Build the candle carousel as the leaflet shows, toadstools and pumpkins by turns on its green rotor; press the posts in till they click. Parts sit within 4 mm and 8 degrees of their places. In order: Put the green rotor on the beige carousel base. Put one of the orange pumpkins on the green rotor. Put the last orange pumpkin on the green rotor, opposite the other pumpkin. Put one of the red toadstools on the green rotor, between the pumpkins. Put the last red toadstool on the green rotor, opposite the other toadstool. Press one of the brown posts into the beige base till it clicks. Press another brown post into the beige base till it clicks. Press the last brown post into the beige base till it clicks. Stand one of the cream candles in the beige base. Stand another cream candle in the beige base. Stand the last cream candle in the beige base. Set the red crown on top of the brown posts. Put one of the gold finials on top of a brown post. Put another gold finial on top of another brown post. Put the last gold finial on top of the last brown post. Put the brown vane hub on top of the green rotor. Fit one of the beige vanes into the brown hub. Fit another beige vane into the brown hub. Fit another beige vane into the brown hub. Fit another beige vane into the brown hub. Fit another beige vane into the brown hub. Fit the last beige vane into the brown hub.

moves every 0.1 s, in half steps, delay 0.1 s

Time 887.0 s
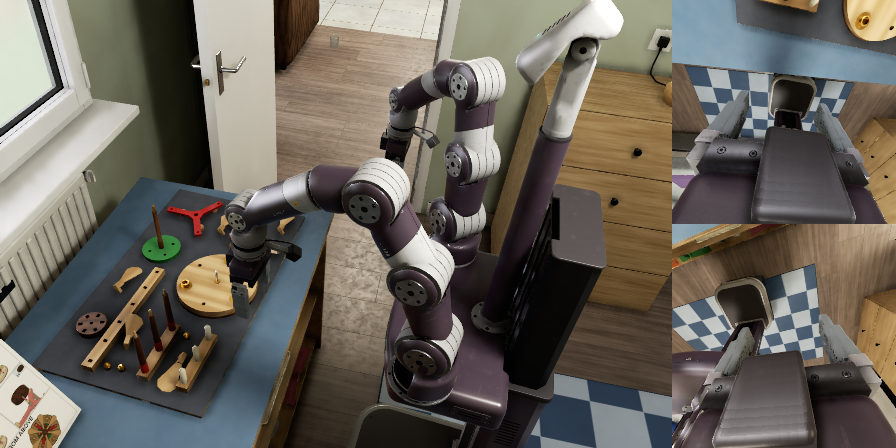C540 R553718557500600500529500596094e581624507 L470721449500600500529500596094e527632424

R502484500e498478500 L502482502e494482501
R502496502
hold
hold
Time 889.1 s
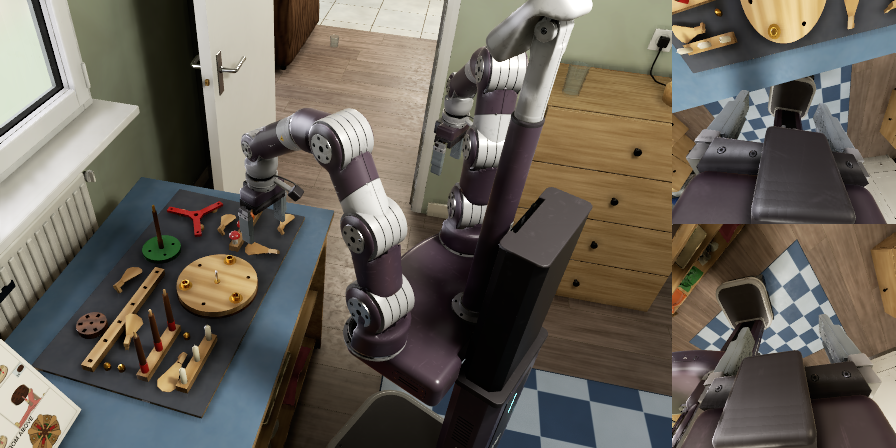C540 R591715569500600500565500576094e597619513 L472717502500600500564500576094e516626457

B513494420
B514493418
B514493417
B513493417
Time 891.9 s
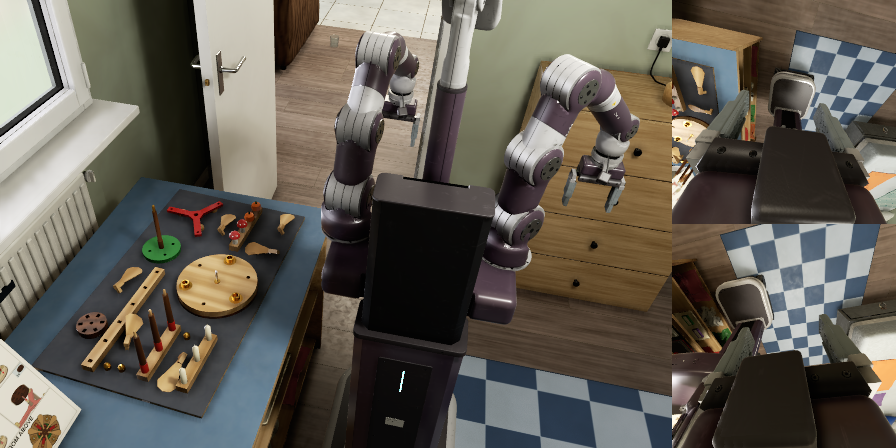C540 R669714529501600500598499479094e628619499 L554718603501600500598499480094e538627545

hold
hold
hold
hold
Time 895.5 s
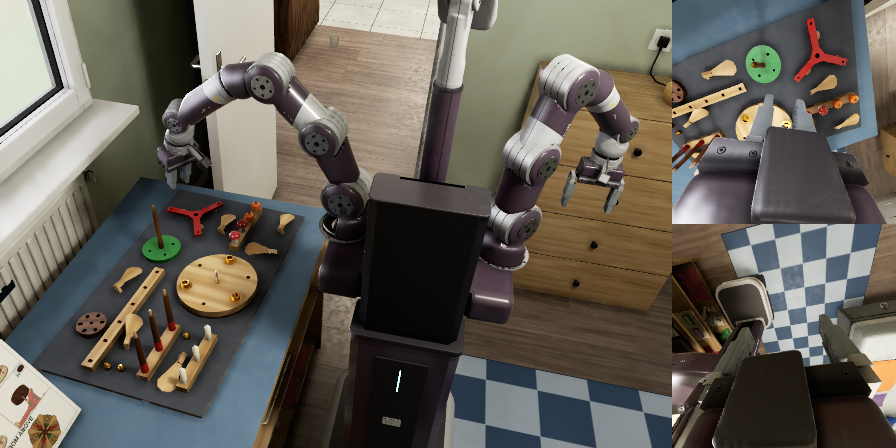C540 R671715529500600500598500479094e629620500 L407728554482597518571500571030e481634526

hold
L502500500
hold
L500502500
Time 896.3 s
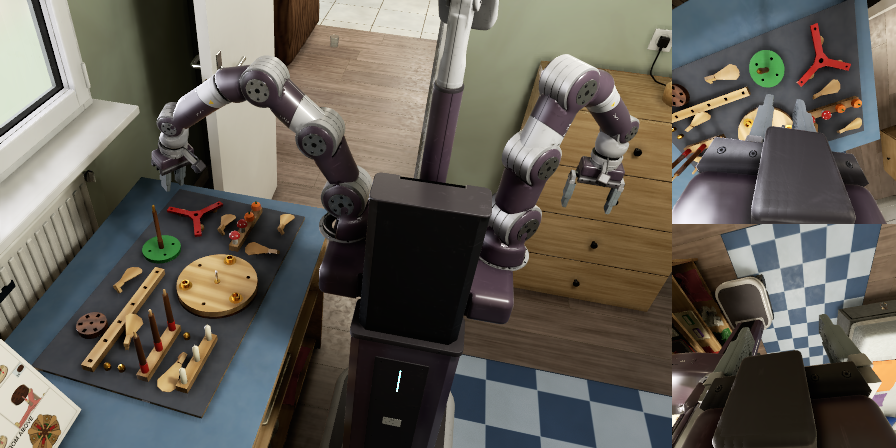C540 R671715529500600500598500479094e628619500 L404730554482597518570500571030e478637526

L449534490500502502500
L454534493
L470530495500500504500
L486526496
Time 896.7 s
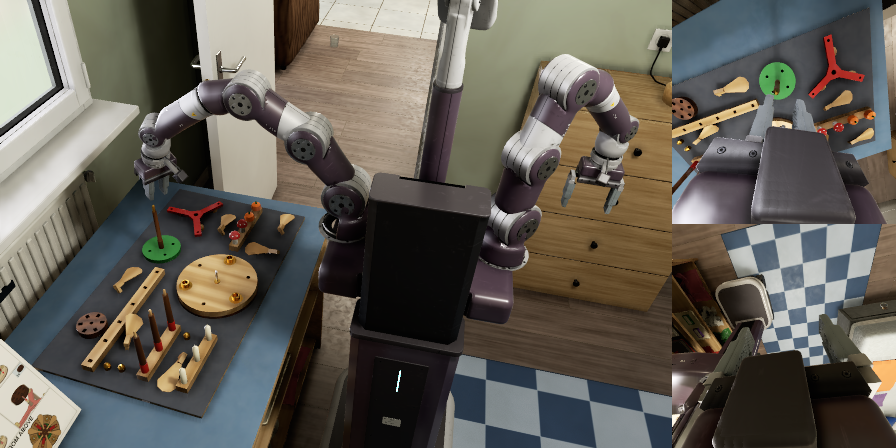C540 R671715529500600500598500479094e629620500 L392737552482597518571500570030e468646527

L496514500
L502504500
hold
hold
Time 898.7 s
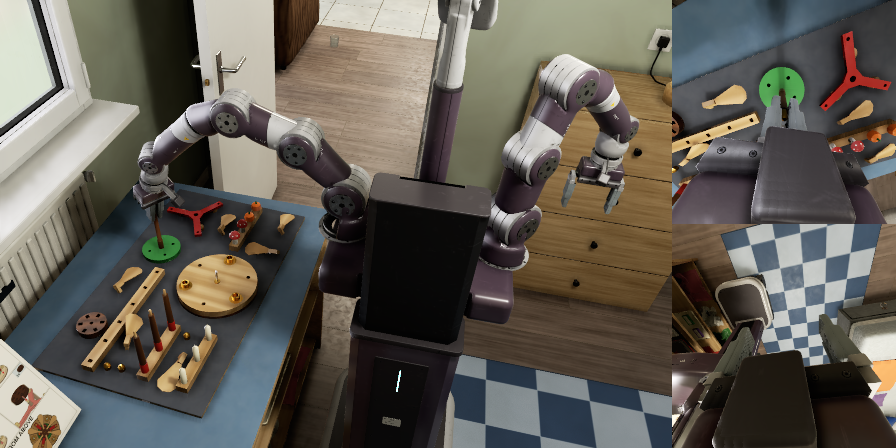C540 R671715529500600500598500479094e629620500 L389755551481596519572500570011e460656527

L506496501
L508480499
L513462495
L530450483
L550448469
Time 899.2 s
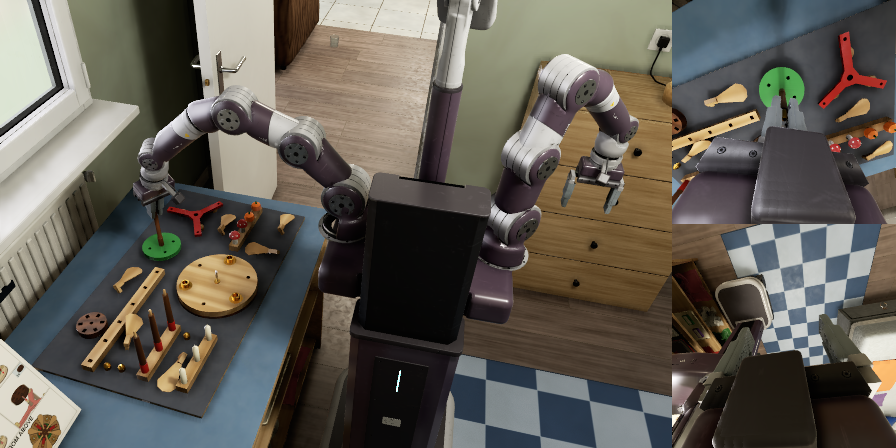C540 R671715529500600500598500479094e629620500 L390751551481596519571500570011e462653527

L571448454
L587450441500500500500
L596456432
L602462429
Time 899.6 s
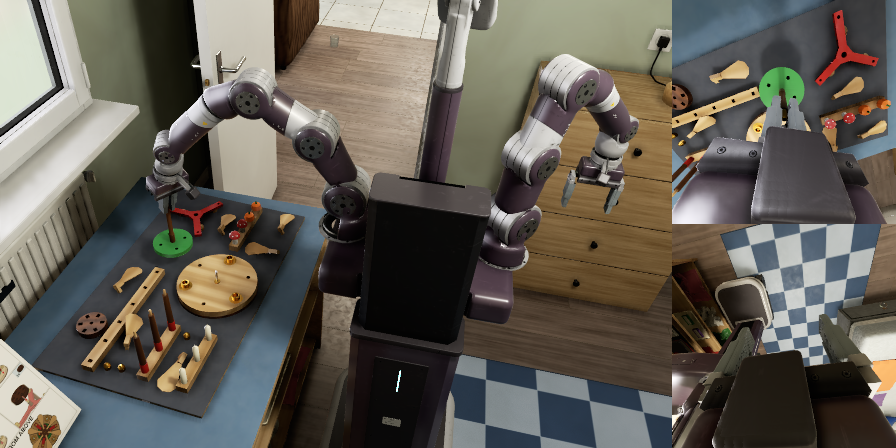C540 R671715529500600500598500479094e629620500 L404740542480596519571501570011e475639521

L603472427498500498500
L599480426
L586494435
L568506445500500498500
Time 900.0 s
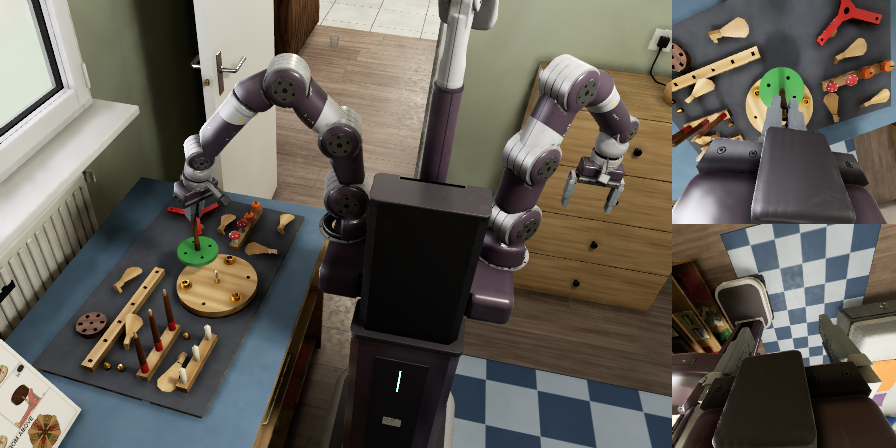C540 R671715529500600500598500479094e628619500 L425733526479596519571502570011e493629514

L547518461
L529522475
L517514488
L509504495
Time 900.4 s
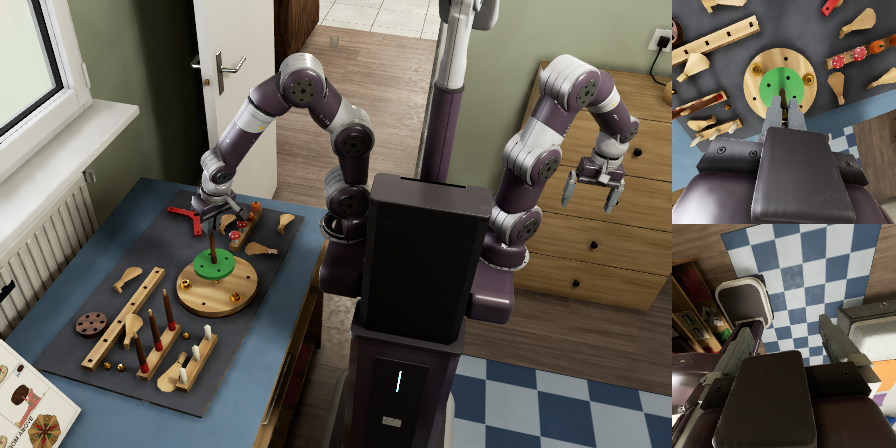C540 R671715528500600500598500479094e628619500 L436736518480596519571501570011e499628510

hold
hold
hold
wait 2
L506500499
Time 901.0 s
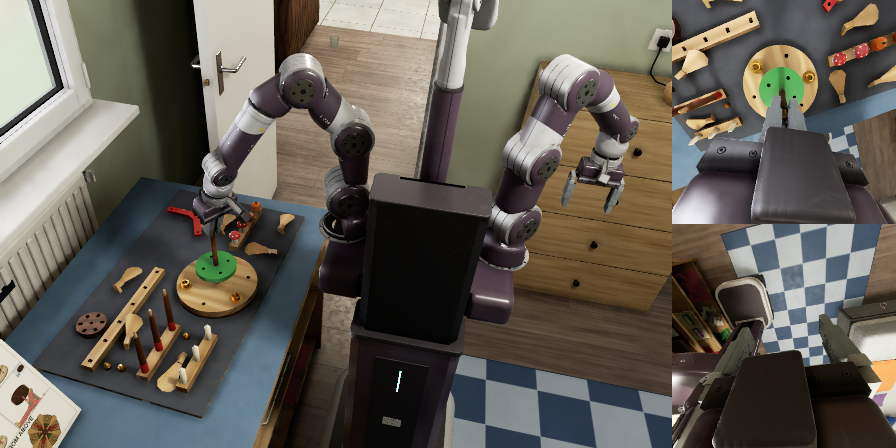C540 R671715529500600500598500479094e628619500 L436737517480596519571501570011e499628510

hold
L506502497
hold
L504500498
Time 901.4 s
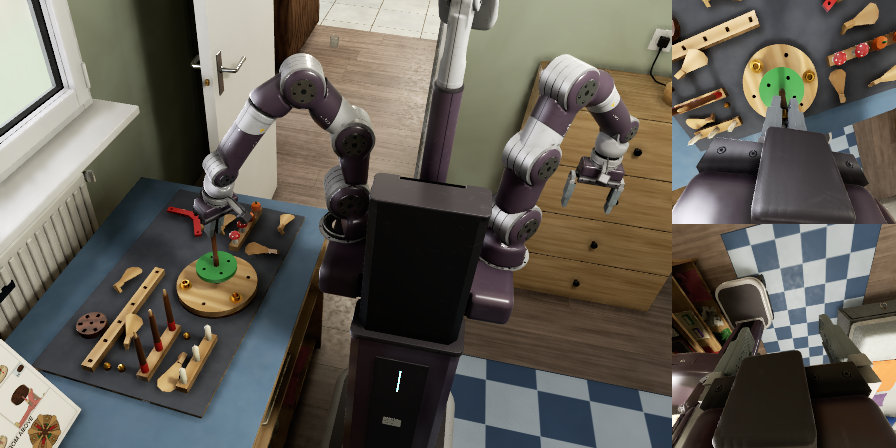C540 R671715529500600500598500479094e628619500 L437737517480596519571501570011e499628510

hold
L502500500
L500504500
L498506498498500500500
L500508498
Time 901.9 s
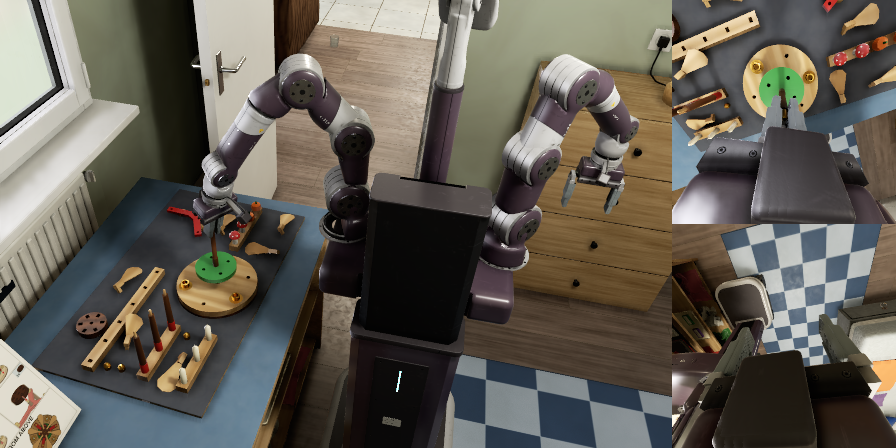C540 R671715529500600500598500479094e628619500 L436737517480596518571501570011e498628510

L502510498500500500500
L504512498
L506512499
L506512499
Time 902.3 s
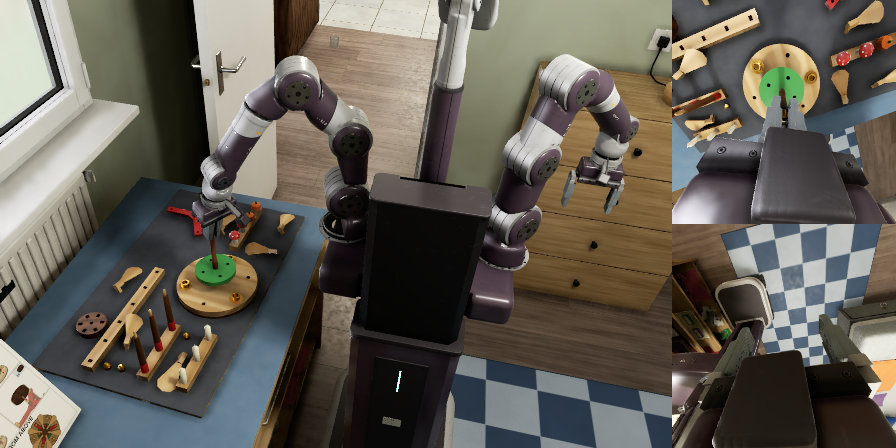C540 R671715529500600500598500479094e628619500 L436740517481596518571501570011e496629510

L504510498
L504510498
L504512498
L504512498
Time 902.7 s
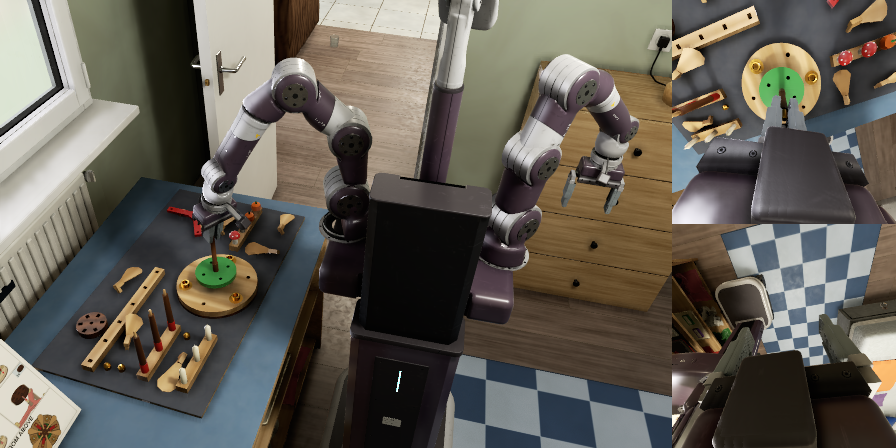C540 R671715529500600500598500479094e628619500 L436742517481596518571501570011e495630510

L504512498e452518501
L504512498e452518501
L504512498e454520501
L506512499e456522501
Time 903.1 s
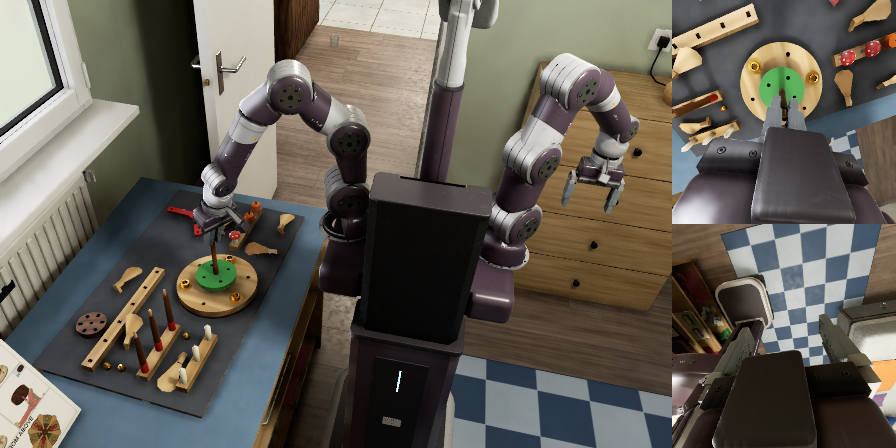C540 R671715529500600500598500479094e629619500 L436745517481596518571501570011e493631510

L506512499
L504512498
L504510498
L504512498
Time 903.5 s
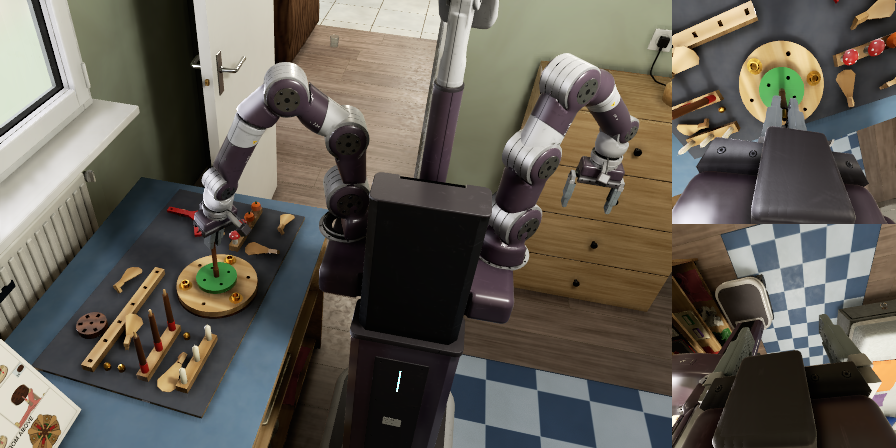C540 R671715529500600500598500479094e629619500 L436747517481596518571501570011e491632510

L504512498
L506508499
hold
hold
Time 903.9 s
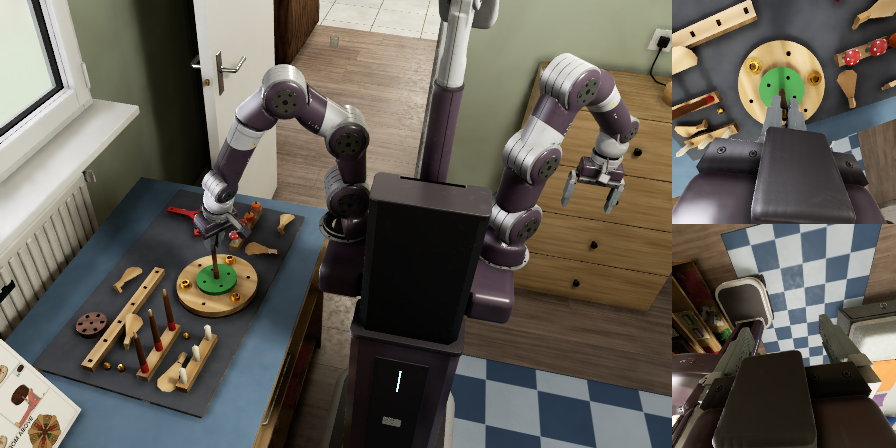C540 R671715528500600500598500479094e629619500 L436749517480596518571501570011e490633509

L504504498
L504502498
hold
hold
hold
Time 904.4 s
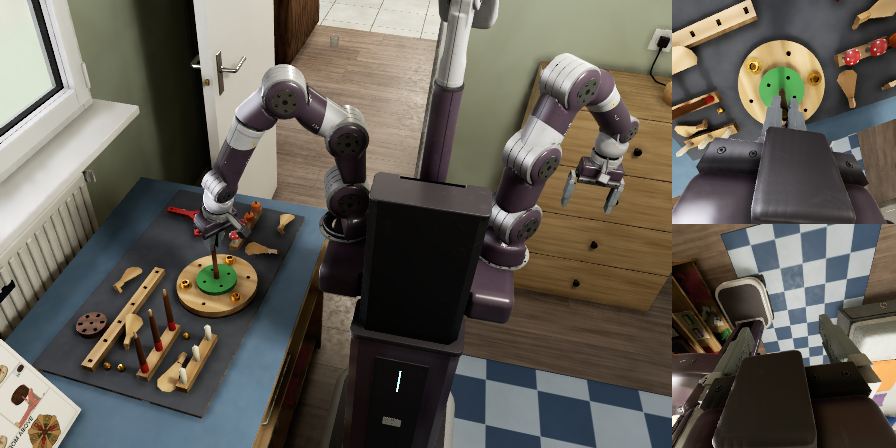C540 R671715529500600500598500479094e629619500 L436749517481596518571501570011e490633509

hold
L504504500500500500533
hold
L506502499
hold
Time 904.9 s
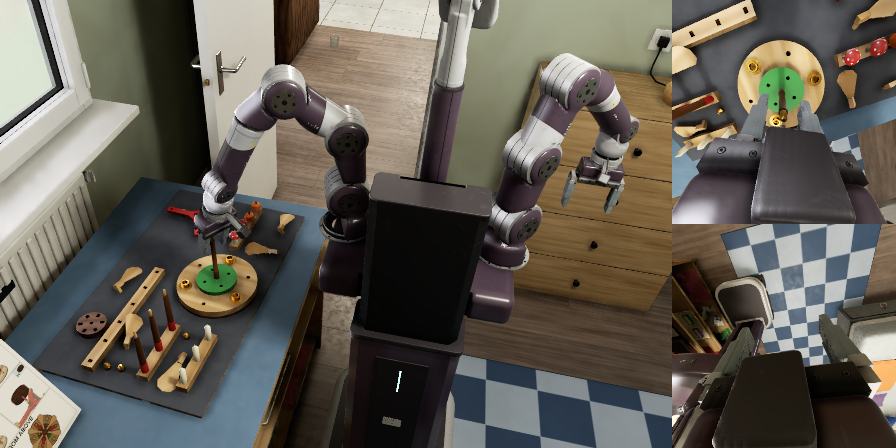C540 R671715529500600500598500479094e629619500 L436749517481596518571501570044e490633510

L504490498
L504474498
L504456498
L504440500
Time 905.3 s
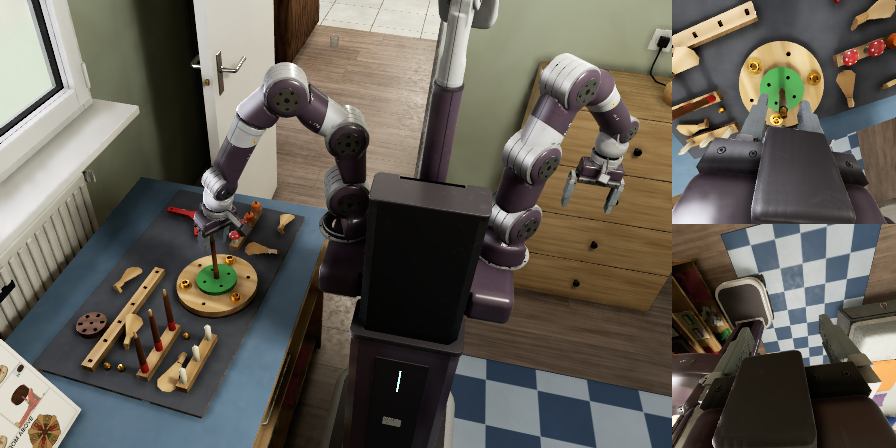C540 R671715529500600500598500479094e629619500 L436746517481596518571501571044e491632510

L509440511502494498500
L511450525505486492500
L515468546509478487500
L519488568512468483500
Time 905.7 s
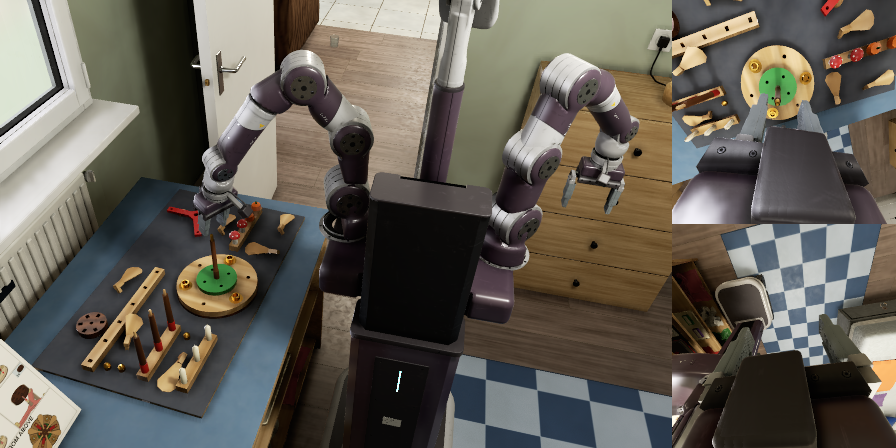C540 R671715528500600500598500479094e629619500 L437734520482597518567499574044e500626511

L523506585514458479500
L526522595517450474500
L526534597517446470500
L524540597516444468500
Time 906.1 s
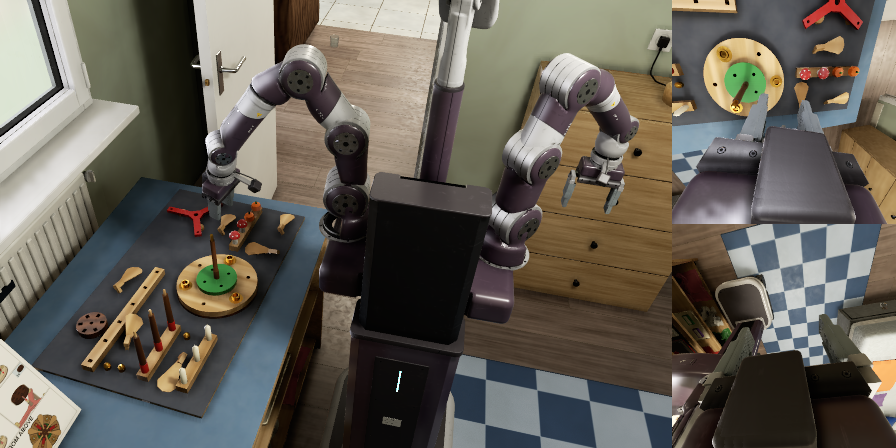C540 R671715529500600500598500479094e629619500 L440734537490597523540482590044e498626517

L524544593514442465500
L524546591514440465500
L522546591512440465500
L522548589508442463500
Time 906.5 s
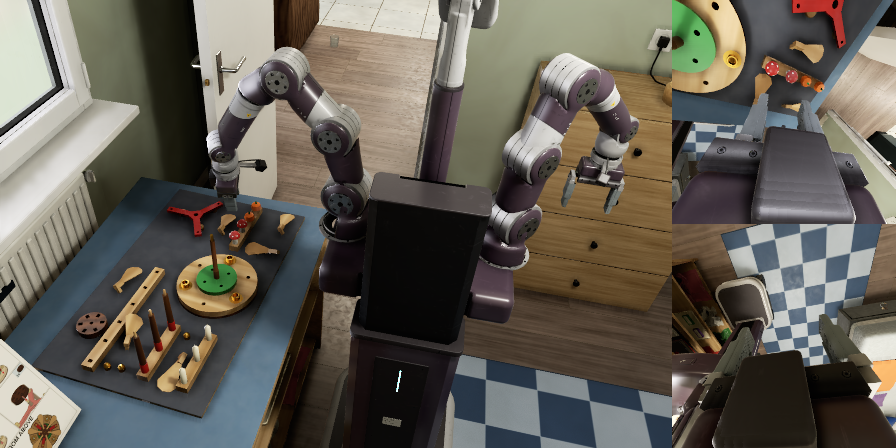C540 R671715529500600500598500479094e629619500 L444743557502595531492470595044e488631525

L525550587506442460500
L525552587506444460500
L524554589504446462500
L526556589502448462500
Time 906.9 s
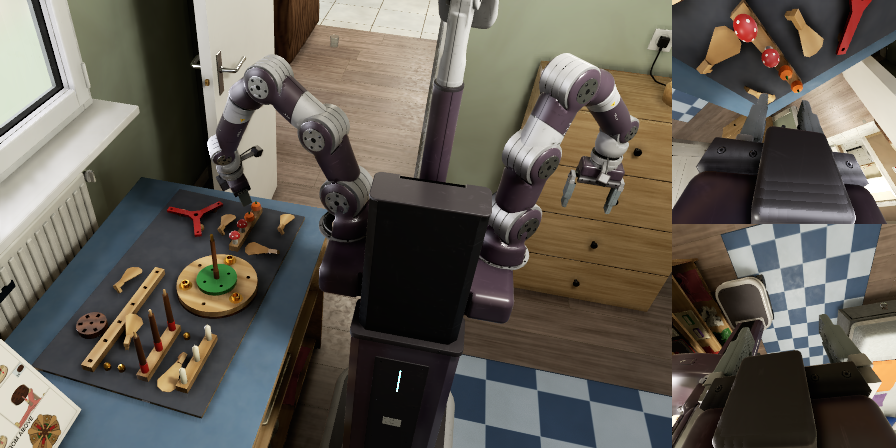C540 R671715529500600500598500479094e629619500 L448754577515591538445476580044e478641537

L525554581502454466500
L523550569501464472500
L518542552500474480500
L512534534501484490500
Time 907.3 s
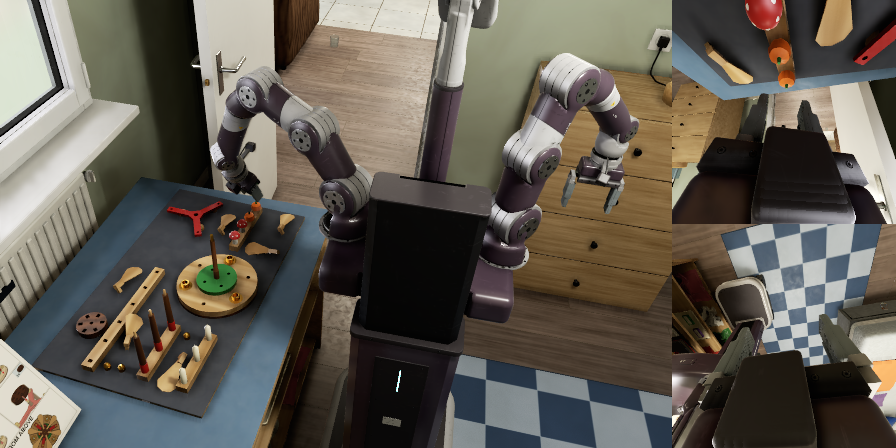C540 R671715529500600500598500479094e629619500 L453765594524587544418495557044e472653548

L510522519502492496500
L507510507
L504504500
hold
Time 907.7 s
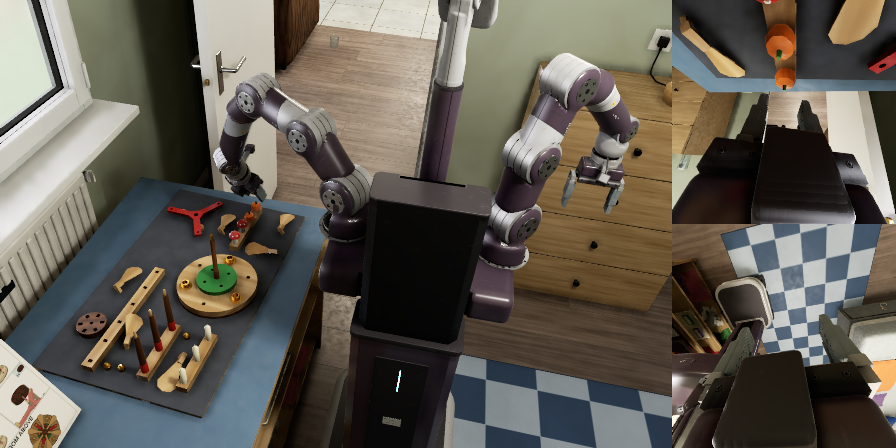C540 R671715529500600500598500479094e629619500 L454770600526585545414499550044e471658552

hold
hold
L506514497
L509530495
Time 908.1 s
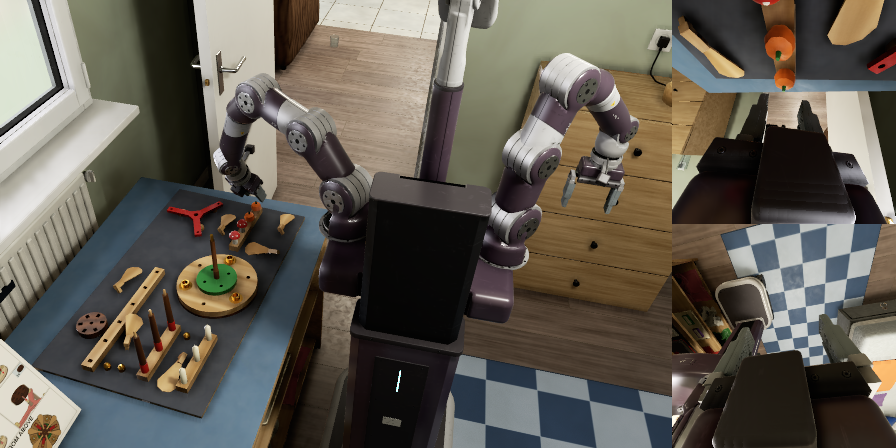C540 R671715529500600500598500479094e629619500 L454771600525585546414499550044e471658552

L508538497502500500500
L506538499
L504532498
L504522498
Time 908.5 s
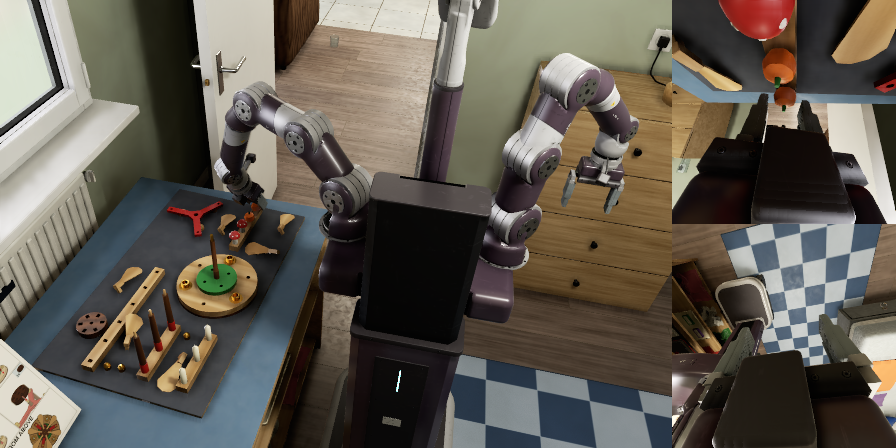C540 R671715529500600500598500479094e629619500 L455779599526585546414499550044e469664554

hold
hold
hold
hold
L504502498500500500460
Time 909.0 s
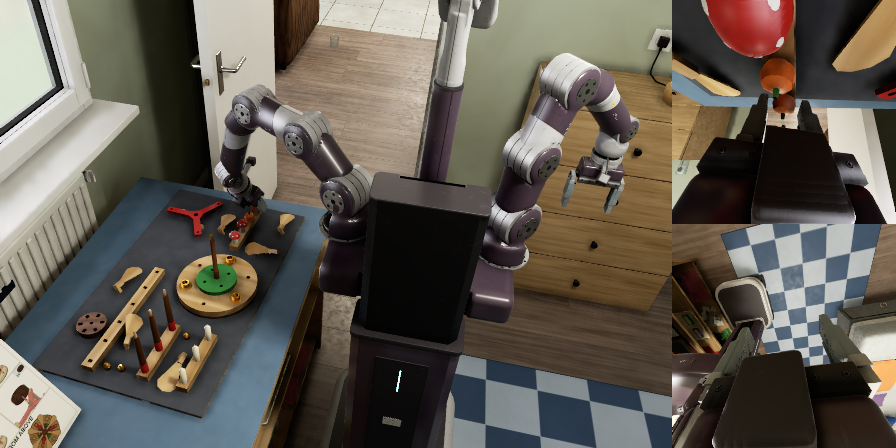C540 R671715529500600500598500479094e629619500 L455781599525585546414499550044e468667554

L504502498500500500460
L506500499502500500460
L506500499502500502490
L504496498500500502490
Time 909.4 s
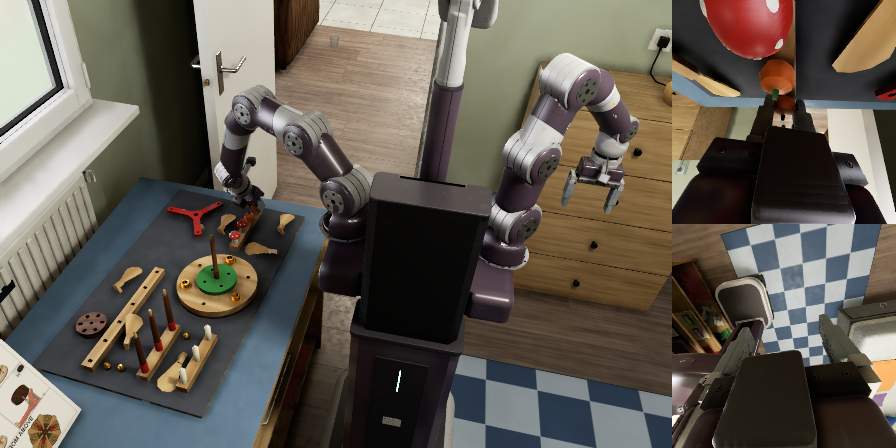C540 R671715529500600500598500479094e629619500 L455781599526585546414499550029e468667554

L504480498500500500490
L509464495
L518458482
L528458463
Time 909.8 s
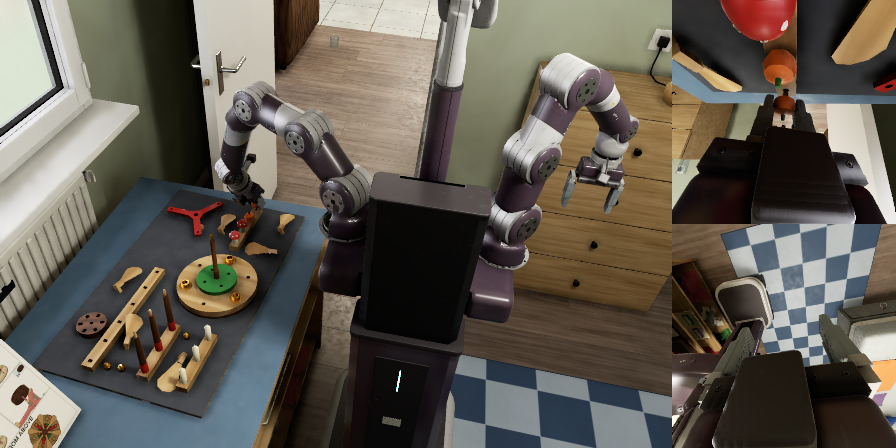C540 R671715529500600500598500479094e629619500 L455777599525585546414498550029e470663553

L533460437
L535462415
L531470399
L522478388498498498500
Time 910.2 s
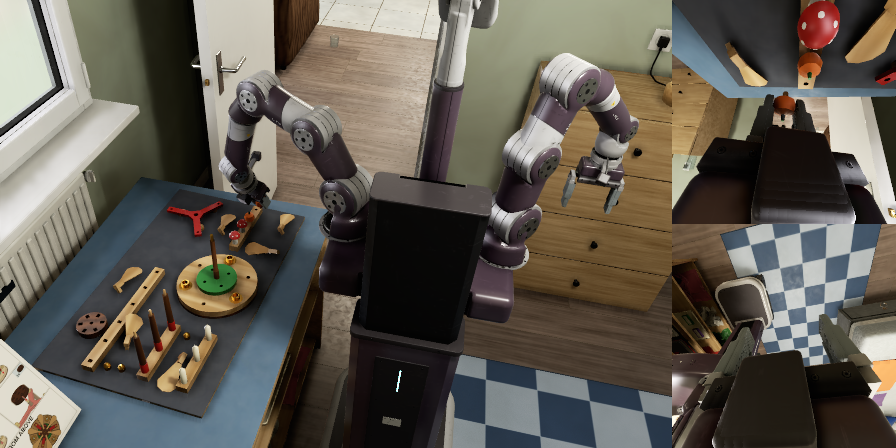C540 R671715529500600500598500479094e629619500 L461768586524585546413498550029e473652545

L513488385494482499500
L504496386490464501500
L496500389488450501500
L490504392486442502500
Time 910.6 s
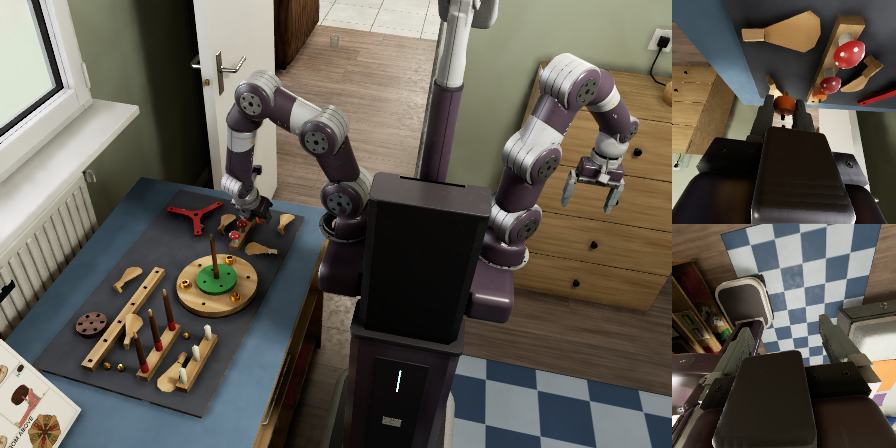C540 R671715529500600500598500479094e629619500 L463764562518587547407499537029e475646528

L483508394490436503500e489504436
L479508395494432503500
L473510396498432504500
L469512400502432504500
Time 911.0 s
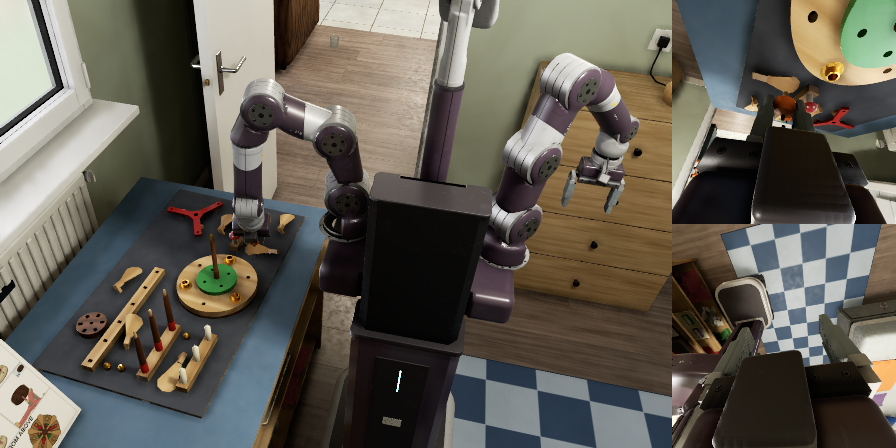C540 R671715529500600500598500479094e629619500 L459765538495589544400499491029e479643512

L460512403506434505500
L451512410508440505500
L446514428510450505500
L445516448508460505500
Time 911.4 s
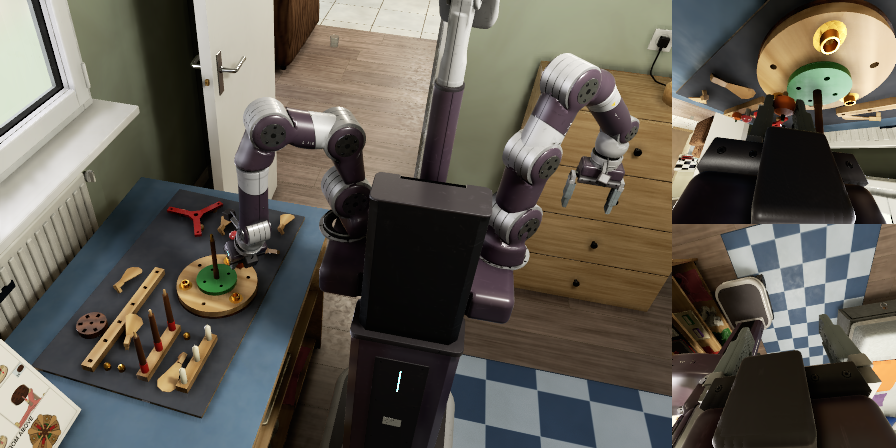C540 R671715528500600500598500479094e629619500 L450767518472587541416498446029e482647497

L455518471506474505500
L469518489502488504500
L486512496500494502500
L498504500
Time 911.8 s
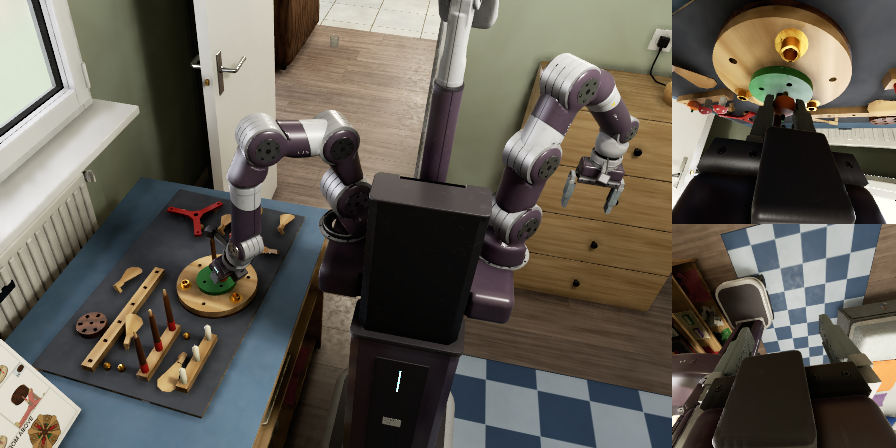C540 R671715528500600500598500479094e629619500 L440770511462584538429499430029e478652493

hold
hold
hold
L504504498
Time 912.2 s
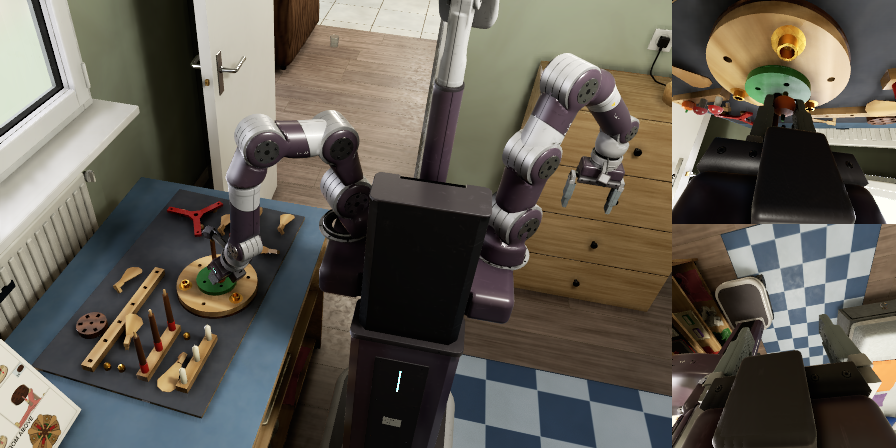C540 R671715528500600500598500479094e629619500 L439771511461584537430499429029e478653493

L506508499
L508510499
L506510499
L504510500
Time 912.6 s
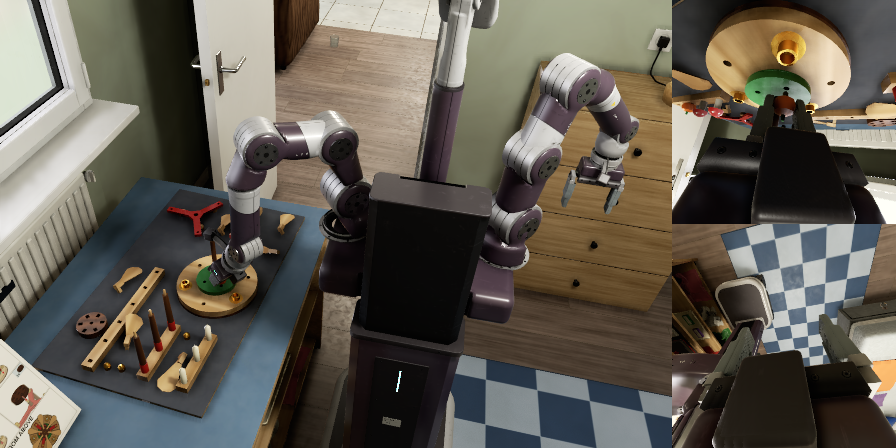C540 R671715528500600500598500479094e629619500 L439772510461584537429499429029e478654493

L504510500
L504512500
L504512498
L504510498
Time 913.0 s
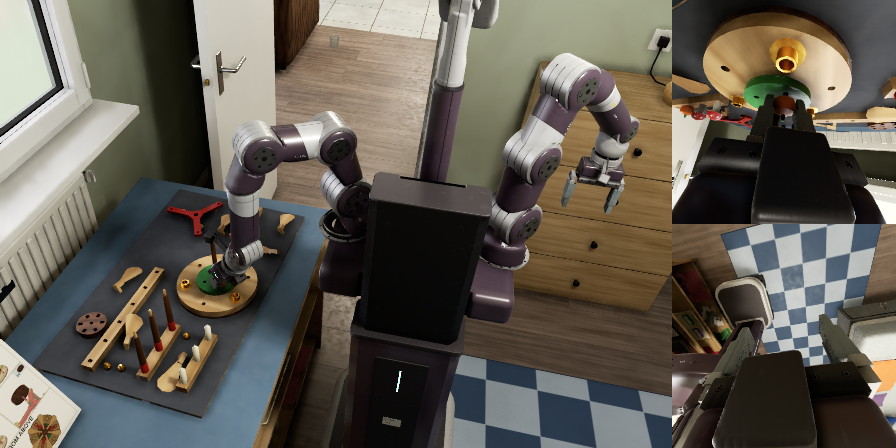C540 R671715528500600500598500479094e629619500 L439775511461584537430499429029e477656492

L504508500
L504506500
L504504500
hold
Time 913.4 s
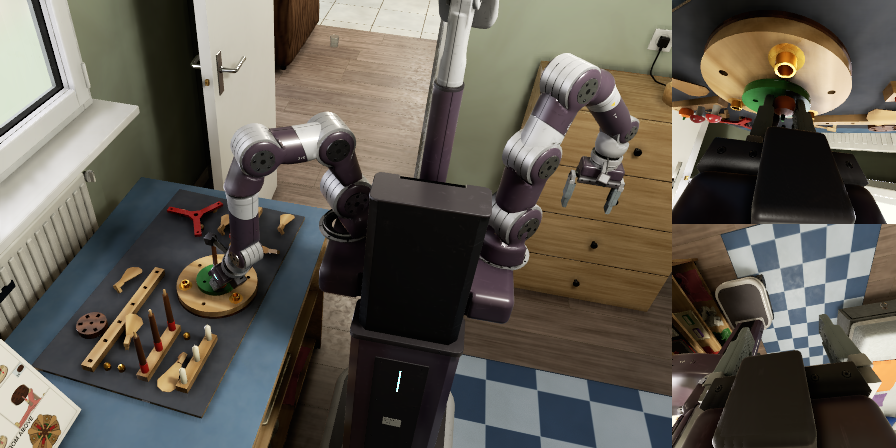C540 R671715528500600500598500479094e629619500 L439776510461584537430499429029e476658492

hold
L504502500500500500510
hold
hold
hold
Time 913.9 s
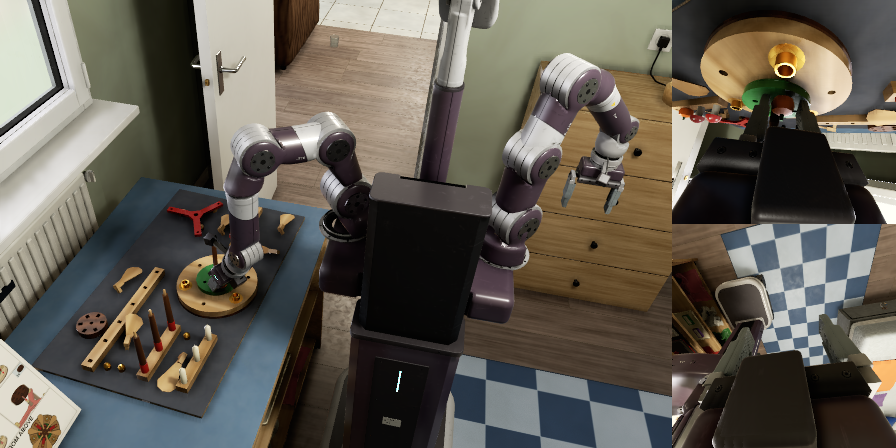C540 R671715528500600500598500479094e629619500 L439776511461584537430499429039e476658492

L504490498
L504470500
L503448494498502502500
L498430484494506501500
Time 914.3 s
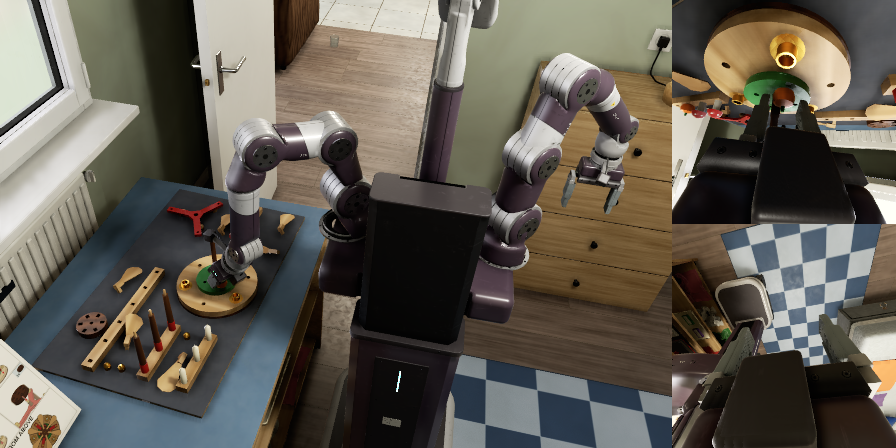C540 R671715528500600500598500479094e629619500 L439771510461584537430498429039e478655493

L489416473488514503500
L482404462475522503500
L480402464469526505500
L482408480469528505500
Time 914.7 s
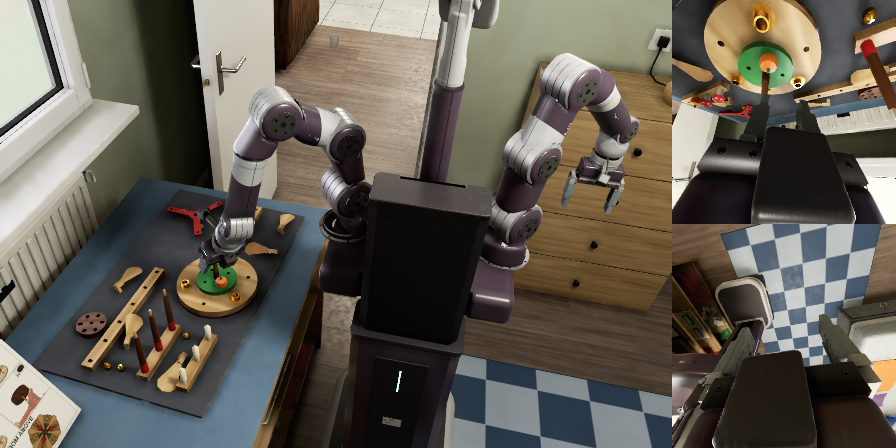C540 R671715528500600500598500479094e629619500 L436752503463588530422488439039e486638496

L488424503472526503500
L493442525474524501500
L499460548474524499500
L507478567470528499500
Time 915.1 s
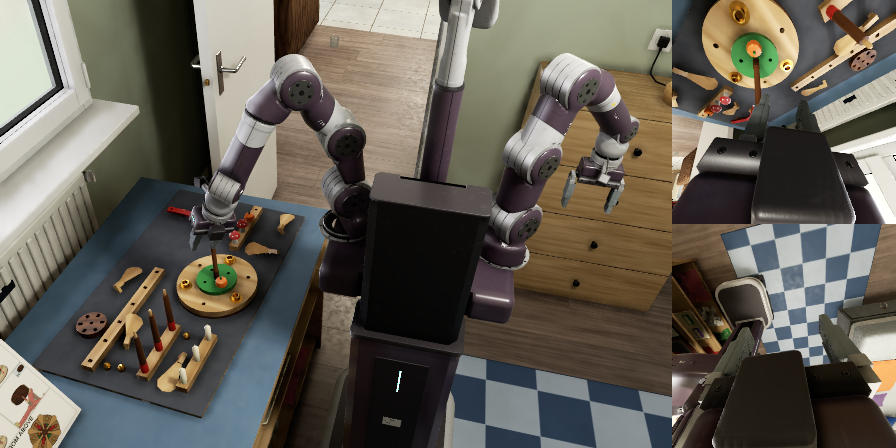C540 R671715528500600500598500479094e629619500 L433736506466592517412475459039e496625504

L508490577470530499500
L509502579472530499500
L512510576472528497500
L516516578470530495500
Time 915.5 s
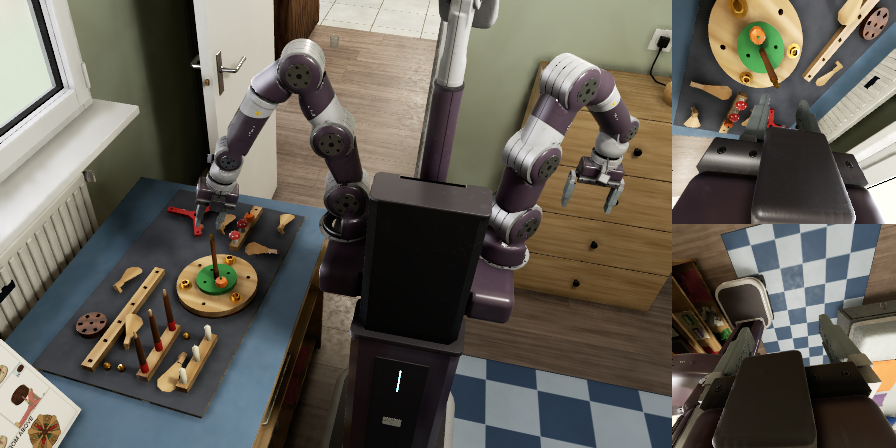C540 R671715529500600500598500479094e629619500 L433734523469595503406470486039e498622515

L520524589467534492500
L525536599463538492500
L527544602463538490500
L529552600465536486500
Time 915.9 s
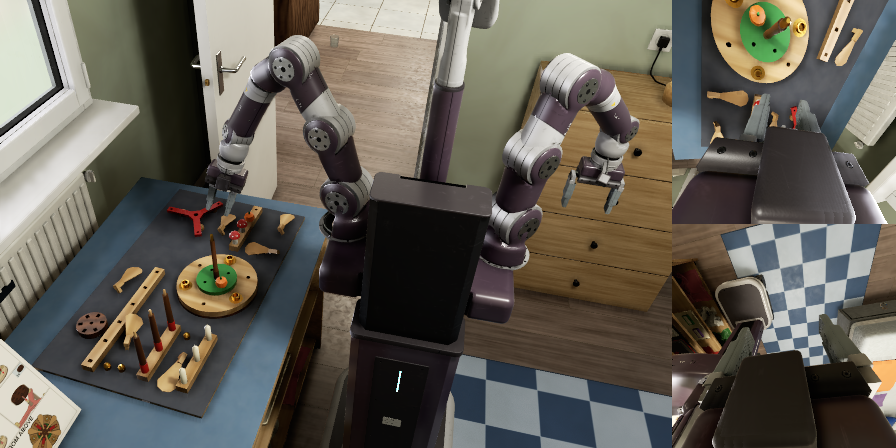C540 R671715529500600501598500479094e629619500 L437740543473595485405476519039e494626529

L534560598468534484500
L536566594469532485500
L538572591477524485500
L537576587485516488500
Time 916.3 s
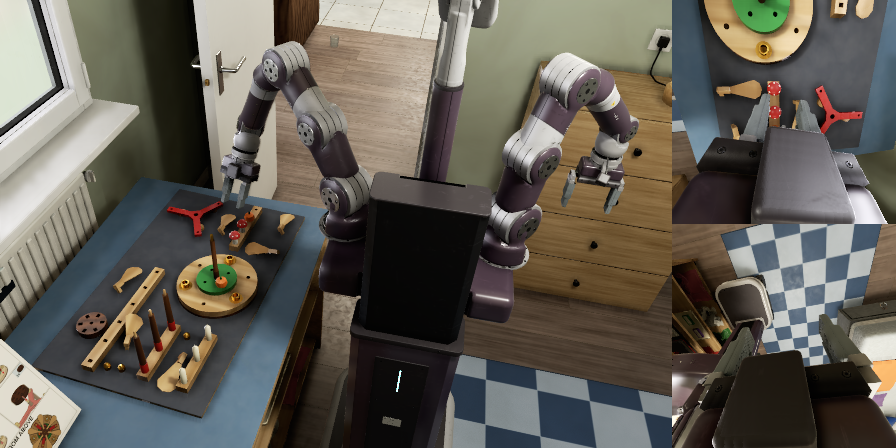C540 R671715529500600500598500479094e629619500 L443752565477592467411494546039e488638552

L534572574
L528566557500502498500
L520552534
L514536518
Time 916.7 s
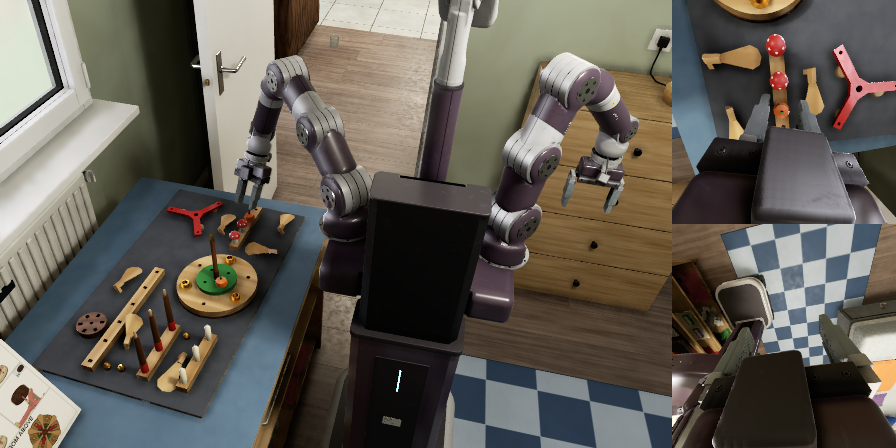C540 R671715529500600500598500479094e629619500 L448767581479591464414500551039e488653568

L510518505
hold
hold
L502500496500500500505
